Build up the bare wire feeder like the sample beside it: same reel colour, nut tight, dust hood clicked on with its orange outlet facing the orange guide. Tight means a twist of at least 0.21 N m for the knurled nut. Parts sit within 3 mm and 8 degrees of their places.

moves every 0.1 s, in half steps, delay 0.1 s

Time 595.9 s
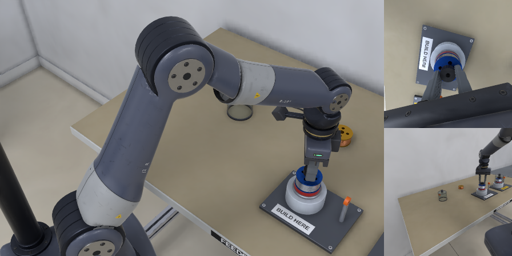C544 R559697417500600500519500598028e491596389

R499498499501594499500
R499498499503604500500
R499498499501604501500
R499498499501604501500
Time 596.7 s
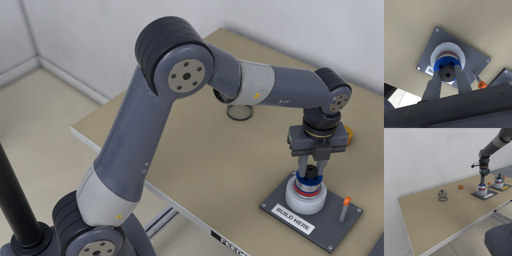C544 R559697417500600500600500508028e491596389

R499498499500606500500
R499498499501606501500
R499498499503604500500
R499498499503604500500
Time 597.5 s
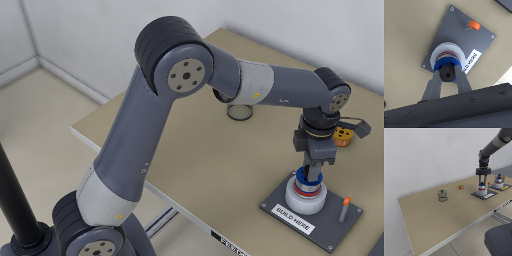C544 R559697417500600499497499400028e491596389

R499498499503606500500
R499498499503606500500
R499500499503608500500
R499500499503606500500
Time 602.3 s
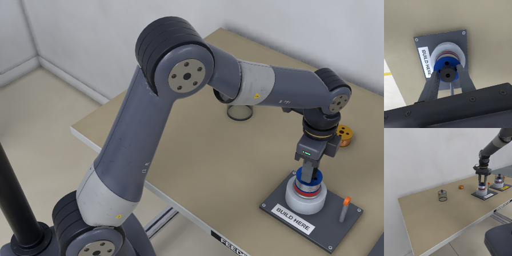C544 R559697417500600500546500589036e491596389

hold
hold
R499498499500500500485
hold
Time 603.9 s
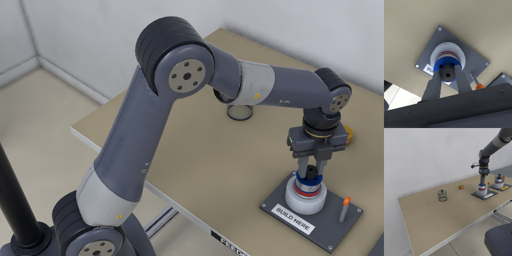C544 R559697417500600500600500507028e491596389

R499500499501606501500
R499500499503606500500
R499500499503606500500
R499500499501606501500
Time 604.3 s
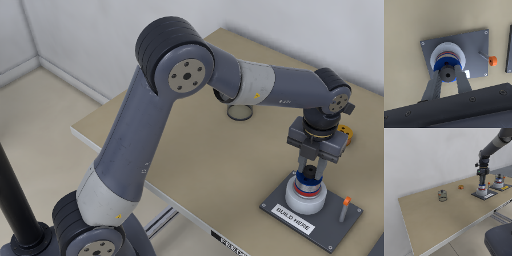C544 R559697417500600500576500435028e491596389

R499500499501606501500
R499500499501604501500
R499500499503604500500
R499500499503604500500
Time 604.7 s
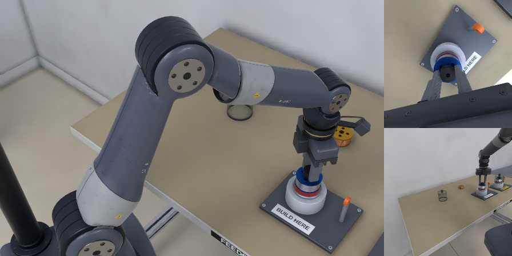C544 R559697417500600499517499401028e491596389

R499500499503604500500
R499500499503606500500
R499500499503604500500
R499500499503606500500
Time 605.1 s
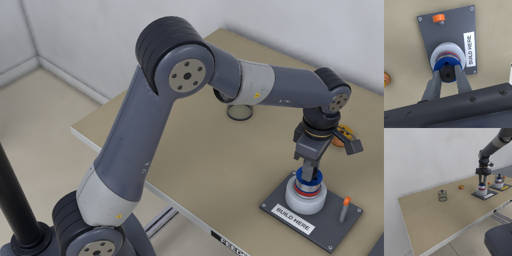C544 R559697417500600499435499424028e491596389

R499500499503604500500
R499500499503604500500
R499500499501604499500
R499500499501604499500
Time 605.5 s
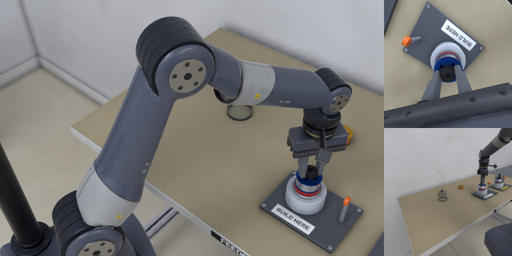C544 R559697417500600500400499493028e491596389

R499500499501604499500
R499500499501606499500
R499500499500598500500
R499500499500560500500
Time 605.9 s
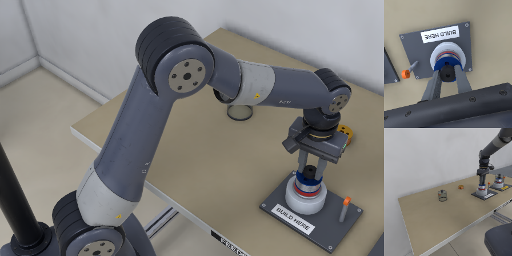C544 R559697417500600500424500565028e491596389

hold
R499500499500504500500
hold
hold
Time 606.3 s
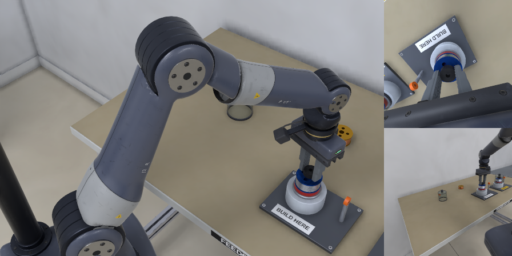C544 R559697417500600500444500583028e491596389

R499500499500500500510
R499500499500500500508
hold
hold
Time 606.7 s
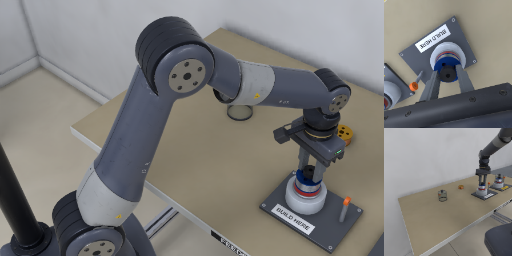C544 R559697417500600500445500583033e491596389

R499498499500492500500
R499498499500456500500
R499498499500418500500
R500498500500398500500
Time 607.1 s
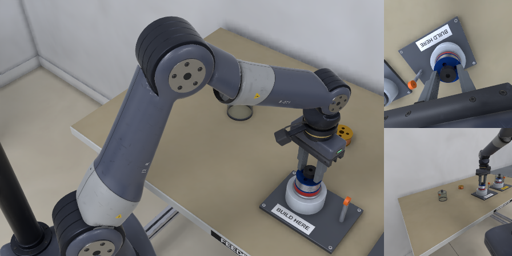C544 R559697417500600500434500575036e491596389

R500498500500394500500
R499500499500394500500
R499500499501394499500
R499498499501396499500
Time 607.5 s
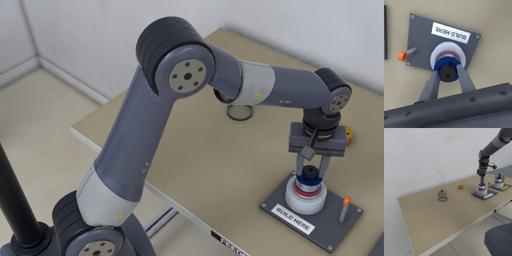C544 R559697417500600500400500507036e491596389

R499498499499394499500
R499498499499396499500
R499500499499396499500
R500500497500394500500
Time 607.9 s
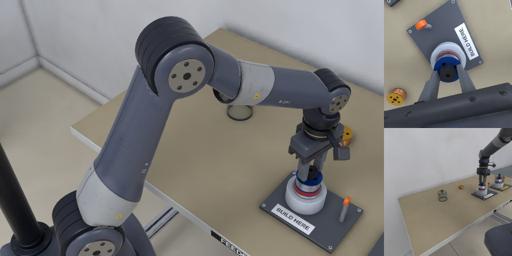C544 R559697417500600500418500443036e491596389

R499498499500394500500
R499498499499396499500
R499498499499394499500
R499500499499396499500
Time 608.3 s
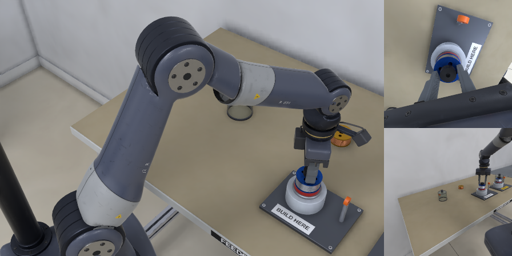C544 R559697417500600500493500400036e491596389

R499500499500394500500
R499498499500394500500
R499498499499396499500
R499498499499396499500
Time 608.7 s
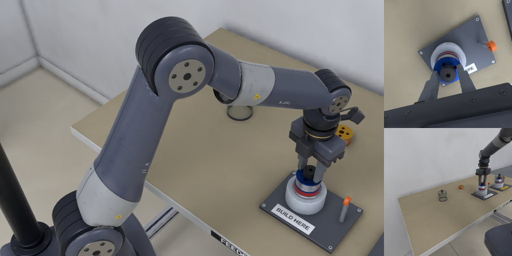C544 R559697417500600501565501424036e491596389

R499498499499396499500
R499500499499396499500
R499500499499394499500
R499498499500394500500
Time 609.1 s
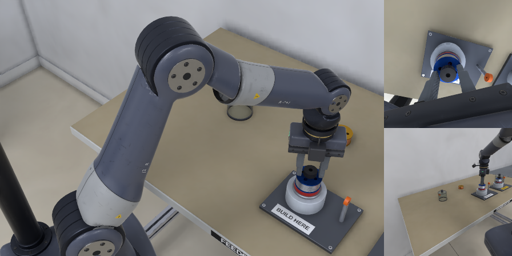C544 R559697417500600500600500492036e491596389

R499498499500396500500
R499500499499396499500
R499500499499396499500
R499498499499396499500
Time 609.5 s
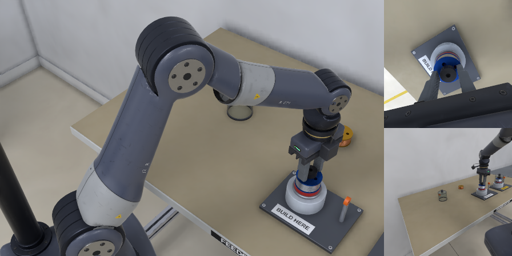C544 R559697417500600500576500565036e491596389

R500498497500400500500
R499498499500436500500
hold
hold
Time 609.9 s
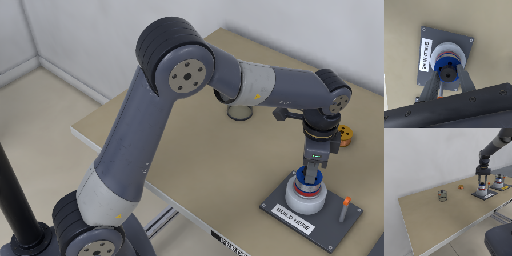C544 R559697417500600500523500597036e491596389

R499500499500500500485
hold
hold
hold
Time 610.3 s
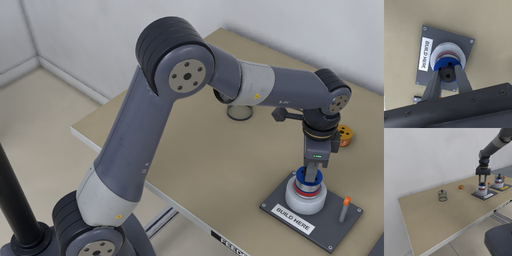C544 R559697417500600500519500598029e491596389

R499498499500508500500
R499498499500544500492
R499498499500582500500
R499498499500602500500
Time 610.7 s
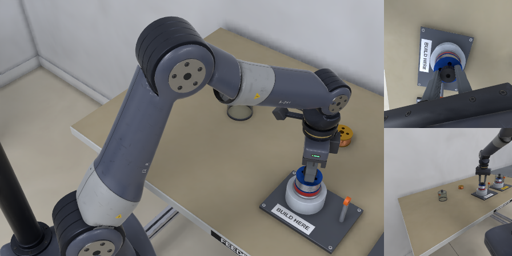C544 R559697417500600500532500595028e491596389

R500498497500606500500
R500498497503606500500
R499498499503606500500
R499498499501606501500
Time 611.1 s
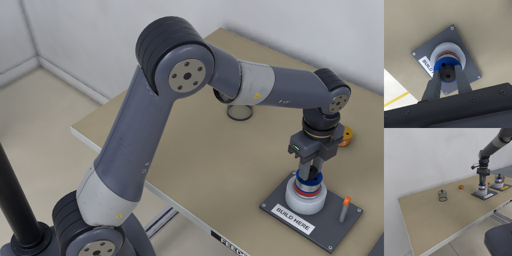C544 R559697417500600500584500554028e491596389

R499498499500604500500
R499498499501604501500
R499498499501604501500
R497498497501606501500
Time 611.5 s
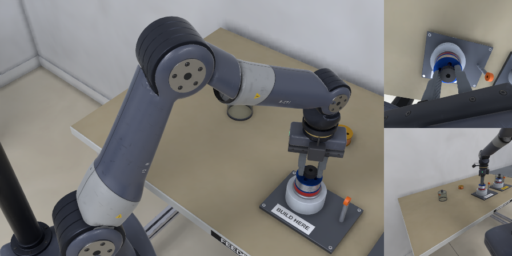C544 R559697417500600500595500470028e491596389

R497498497503604500500
R497498497503606500500
R497498497501606501500
R497498497501604501500
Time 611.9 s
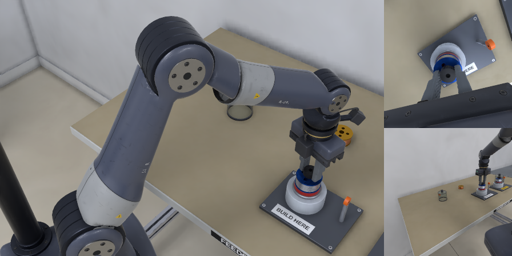C544 R559697417501600500545499411028e491596389

R499498499501606501500
R497500500504606502500
R497500500503604500500
R497500500503604500500
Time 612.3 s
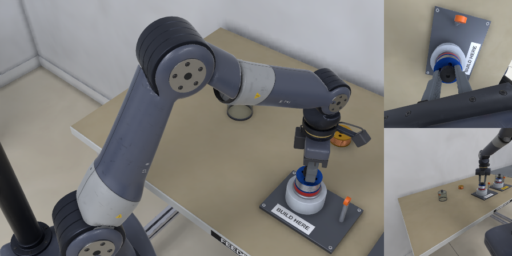C544 R559698417500600499469499405028e491597389

R497500500503604500500
R497500500503606500500
R497500500503606500500
R497500500503606500500
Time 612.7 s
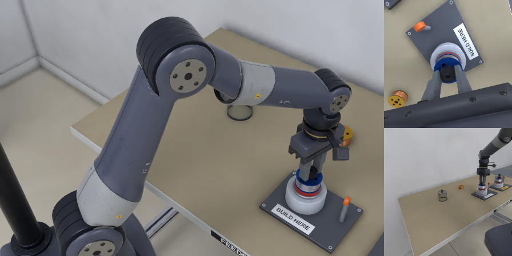C544 R559698417500600499416499445028e491597389

R499500499503604500500
R499500499503604500500
R500500500501604499500
R500500500501606499500
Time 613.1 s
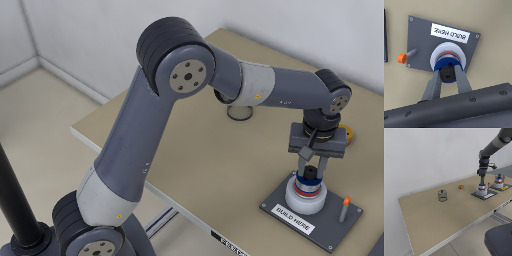C544 R559698417500600500402500521028e491597389

R500500500501600499500
R500500500501562499500
R500500500501522499500
hold
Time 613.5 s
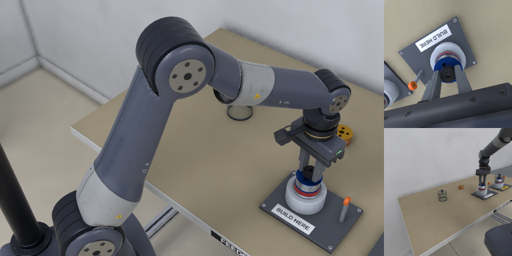C544 R559698417500600500443500582028e491597389

hold
R500498500500498500510
R500498500500498500508
R499500499
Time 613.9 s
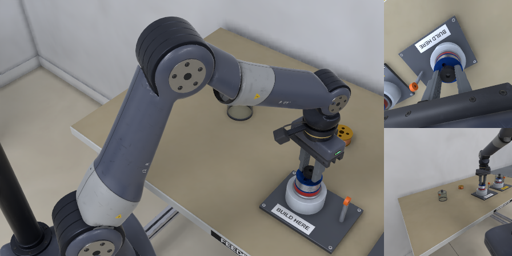C544 R559698417500600499444500583032e491597389

hold
R499498499501494499500
R499498499501458499500
R499498499500418500500
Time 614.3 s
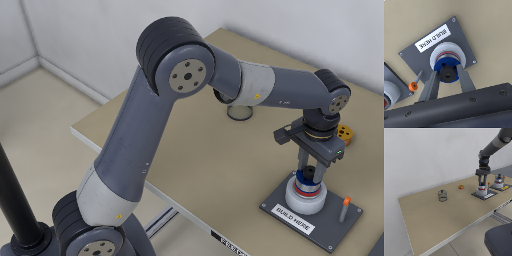C544 R559698417500600500443500582036e491596389

R499498499500400500500
R499500499500394500500
R499500499499392499500
R499498499499394499500
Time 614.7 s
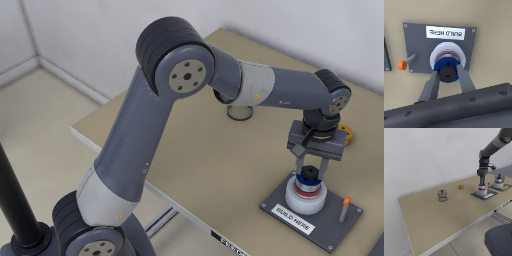C544 R559698417500600500404500527036e491596389

R499498499499396499500
R499498499500394500500
R499500499500396500500
R500500497500394500500
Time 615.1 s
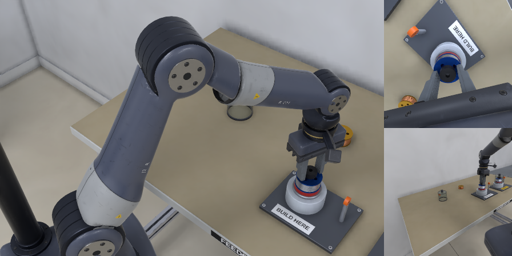C544 R559698417500600500413500451036e491596389

R499498499499396499500
R499498499499394499500
R499498499499394499500
R499500499500394500500
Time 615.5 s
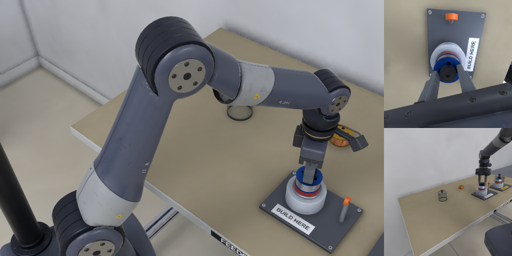C544 R559698417500600500473500404036e491596389

R499498499500396500500
R499498499499396499500
R499498499499396499500
R499500499499396499500
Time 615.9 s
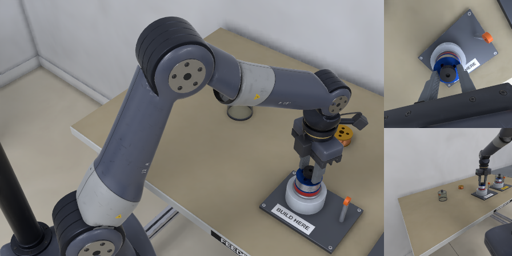C544 R559698417500600500549500413036e491596389

R499500499499394499500
R499498499500396500500
R499498499500396500500
R500500497499396499500
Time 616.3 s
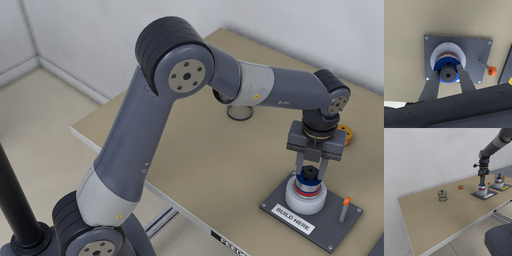C544 R559698417500600500593500464036e491596389

R499500499499396499500
R499498499499402499500
R500498500500438500500
R499498499500478500500
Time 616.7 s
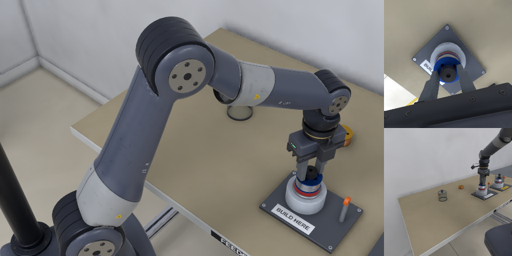C544 R559698417500600500588500547036e491596389

R499500499
R499498499500500500485
hold
hold
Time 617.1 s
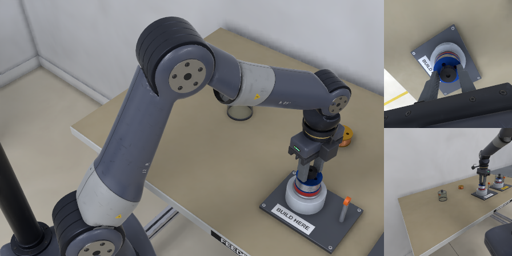C544 R559698417500600500583500556036e491596389

R499500499
R499500499500508500500
R499500499500546500492
R499500499500588500500
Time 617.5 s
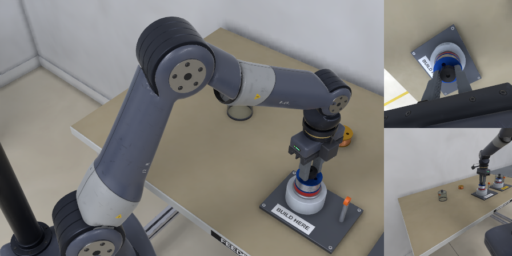C544 R559698417500600500584500554028e491596389

R499500499500606500500
R499500499501610501500
R499500499501610501500
R499500499501610501500
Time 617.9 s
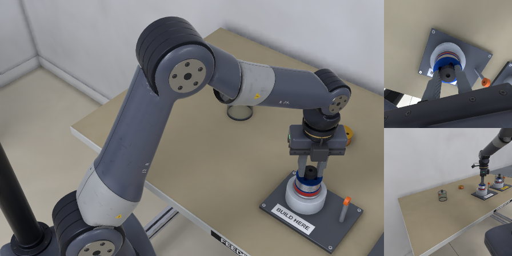C544 R559698417500600500599500485028e491596389

R499500499501610501500
R499500499503610500500
R499500499503610500500
R499500499503610500500
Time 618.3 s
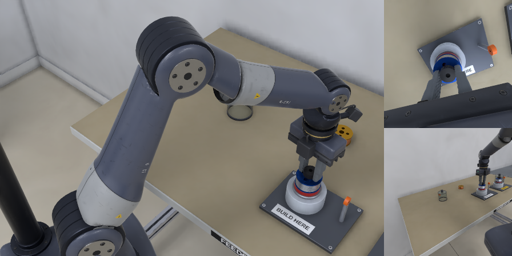C544 R559698417500600499556499417028e491596389

R499500499503610500500
R499500499503610500500
R499500499503610500500
R499500499503608500500
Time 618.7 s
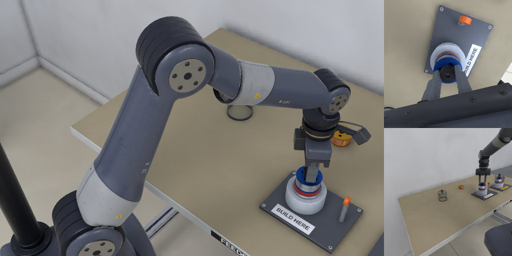C544 R559698417500600499477499403028e491597389

R499500499503612500500
R499500499503612500500
R499500499503612500500
R499500499503604500500
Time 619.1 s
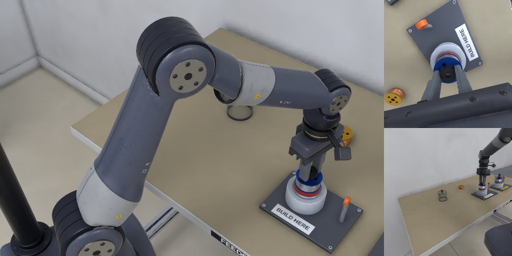C544 R559698417500600499419499441029e491597389

R499500499501566499500
R499500499500526500500
hold
hold
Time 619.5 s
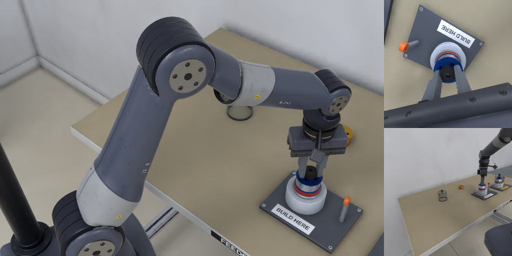C544 R559698417500600500400500496027e491597389

R499500499501502499515
hold
hold
hold
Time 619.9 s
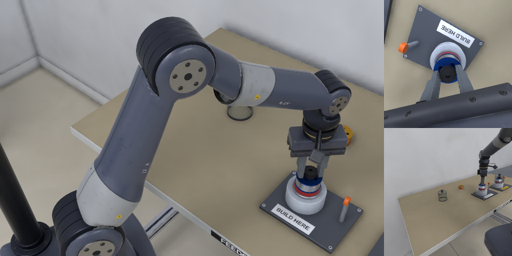C544 R559698417500600500400500497036e491597389

hold
hold
R499472501500498500500
R494448508500494500500
R483448540500484500500
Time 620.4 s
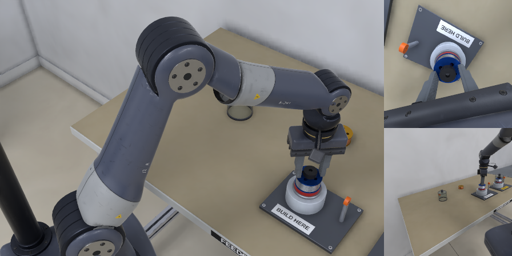C544 R559696417500600500400500497042e490596389

R470468574500476500503
R463486596500472500500
R460498601500472500500
R460504604500472500500
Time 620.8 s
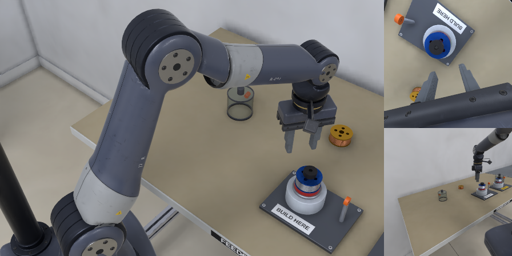C544 R553688431500600500402500482045e486595393

R460504601500472500500
R458504603500472500500
R458504603501472501500
R460506601503472500500
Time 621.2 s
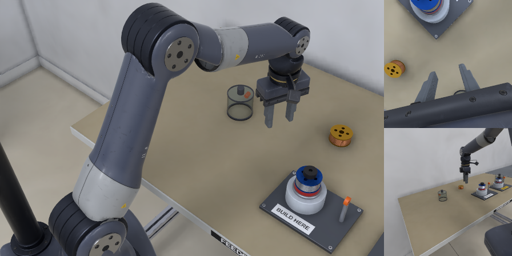C544 R545689454500600499408500461045e485598403

R460506601503472500500
R459504600500472500500
R459504600500472500500
R462504594501472501500
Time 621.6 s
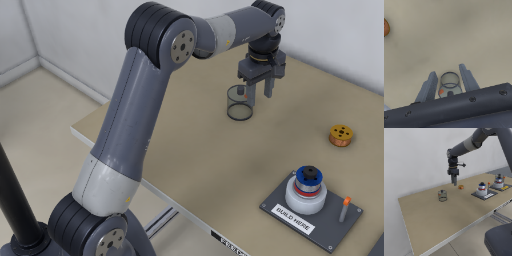C544 R536691476500600499418500443045e484604415

R465502589503474500500
R471502569501482499500
R479502546501488499500
R492500521501494501500
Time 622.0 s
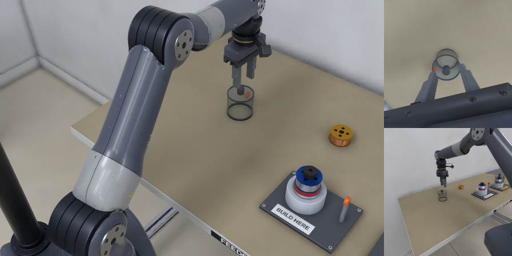C544 R528692495500600499430500429045e483612427

hold
hold
hold
R500518497
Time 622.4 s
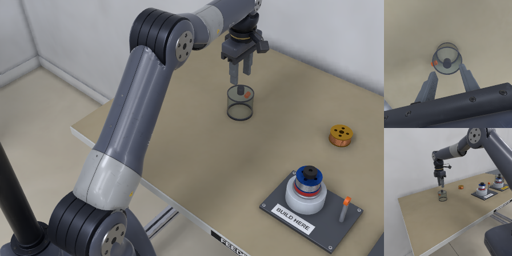C544 R527692498500600500432500427045e483614429

R503536497
R503544497
R500538497
R499532496
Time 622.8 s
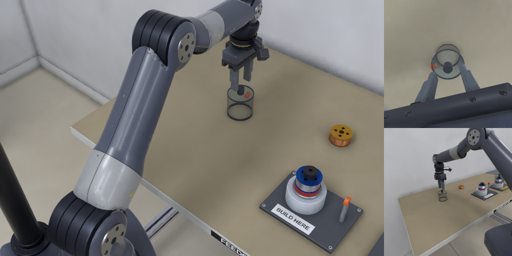C544 R528699498500600500432500427045e484615430

R500524497
R500512497
hold
hold
